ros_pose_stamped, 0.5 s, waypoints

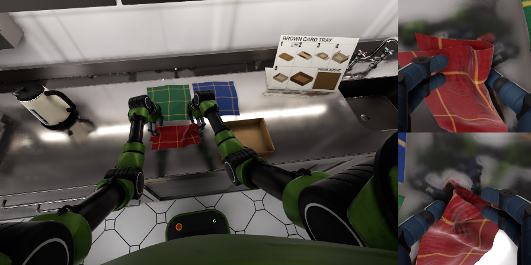R 603 -70 27, -25 1 -97, -85 -48 21, 40, tips 0 -30 145, 12 27 147, -12 27 147. L 612 137 27, -24 1 -97, 86 -45 -22, 39, tips 0 28 146, 12 -27 147, -12 -29 147. Base. Camera 100 -9 873, 48 -7 -88, -15 -99 0
right_pose: {position: {x: 0.6032, y: -0.0698, z: 0.0273}, orientation: {x: 0.854, y: -0.505, z: -0.109, w: 0.060}}
right_gripper: {position: 0.0396}
right_thumb: {thumb_x: 0.0000, thumb_y: -0.0299, thumb_z: 0.1455}
right_index: {index_x: 0.0115, index_y: 0.0269, index_z: 0.1471}
right_middle: {middle_x: -0.0115, middle_y: 0.0267, middle_z: 0.1468}
left_pose: {position: {x: 0.6118, y: 0.1369, z: 0.0273}, orientation: {x: -0.846, y: -0.518, z: 0.104, w: 0.067}}
left_gripper: {position: 0.0385}
left_thumb: {thumb_x: 0.0000, thumb_y: 0.0280, thumb_z: 0.1460}
left_index: {index_x: 0.0115, index_y: -0.0266, index_z: 0.1470}
left_middle: {middle_x: -0.0115, middle_y: -0.0285, middle_z: 0.1470}
base: {forward: 0.0000, left: 0.0000, turn_left: 0.000}

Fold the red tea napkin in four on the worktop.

right_pose: {position: {x: 0.5909, y: -0.0691, z: 0.1081}, orientation: {x: 0.945, y: -0.327, z: 0.000, w: 0.001}}
right_gripper: {position: 0.0603}
right_thumb: {thumb_x: 0.0000, thumb_y: -0.0390, thumb_z: 0.1452}
right_index: {index_x: 0.0115, index_y: 0.0378, index_z: 0.1468}
right_middle: {middle_x: -0.0115, middle_y: 0.0380, middle_z: 0.1466}
left_pose: {position: {x: 0.5994, y: 0.1369, z: 0.1083}, orientation: {x: -0.945, y: -0.328, z: -0.004, w: 0.001}}
left_gripper: {position: 0.0603}
left_thumb: {thumb_x: 0.0000, thumb_y: 0.0390, thumb_z: 0.1460}
left_index: {index_x: 0.0115, index_y: -0.0386, index_z: 0.1470}
left_middle: {middle_x: -0.0115, middle_y: -0.0385, middle_z: 0.1466}
base: {forward: 0.0001, left: 0.0001, turn_left: 0.000}
